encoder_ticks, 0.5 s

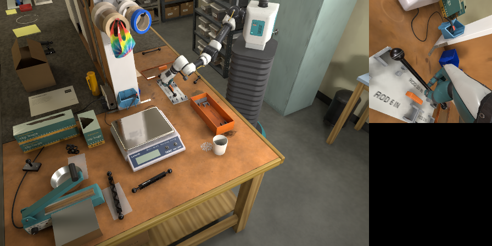R joints 47 16 53 -23 -85 20, 558 -487 64, -39 -24 -89, 74 -66 -14, 0, tips 15 35 125, 16 56 126, 6 44 66, -10 41 59, -22 40 53. Torso joints 452. Base. Camera 1897 179 1120, -67 -27 -69, -37 93 0
2583,2229,2650,1783,1078,2273,0,15,35,125,16,56,126,6,44,66,-10,41,59,-22,40,53,452,0,0,2048

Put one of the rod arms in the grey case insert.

2570,2220,2578,1765,1146,2322,0,17,41,123,17,49,124,6,44,67,-10,41,59,-21,40,53,452,0,0,2048
